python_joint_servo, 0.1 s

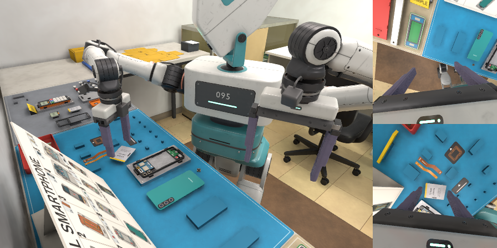R joints 131 62 -113 119 -67 94 -42, 370 -276 49, 0 -1 -100, -99 -10 0, 83. L joints 130 45 -95 99 -57 107 -122, 393 214 171, 0 0 -100, 0 -100 0, 128. Torso joints 208. Base. Camera 840 198 514, -77 -37 -52, -44 90 0
right.servo_j([2.284, 1.078, -1.967, 2.072, -1.177, 1.636, -0.731])
right.gripper.move(0.083)
left.servo_j([2.272, 0.782, -1.666, 1.735, -1.003, 1.874, -2.122])
left.gripper.move(0.128)
torso.move(0.208)
base.move(0.000, 0.000, 0.000)

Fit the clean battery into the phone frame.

right.servo_j([2.264, 1.079, -1.967, 2.091, -1.185, 1.614, -0.726])
